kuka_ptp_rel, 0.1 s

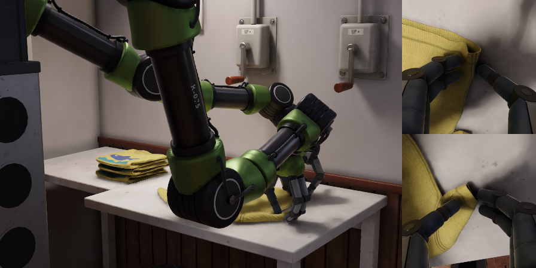R joints 3 10 102 41 -102 109, 527 -174 18, 0 0 -100, -17 -98 0, 23, tips 0 -20 144, 12 19 146, -12 20 146. L joints -24 53 31 34 -59 120, 707 -111 18, 0 0 -100, 31 -95 0, 21, tips 0 20 145, 12 -18 146, -12 -18 146. Torso joints 551. Base. Camera -561 -830 431, 76 62 -18, 63 -77 -1

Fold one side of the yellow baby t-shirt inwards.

R: PTP_REL {A1 -0.15, A2 0.06, A3 -0.11, A4 -0.04, A5 0.12, A6 0.08}
R: GRIP(3.1)
R: SET_thumb({thumb_x 0.0, thumb_y 13.1, thumb_z -5.7})
R: SET_index({index_x 0.0, index_y -10.4, index_z -4.0})
R: SET_middle({middle_x 0.0, middle_y -10.7, middle_z -4.0})
L: GRIP(22.9)
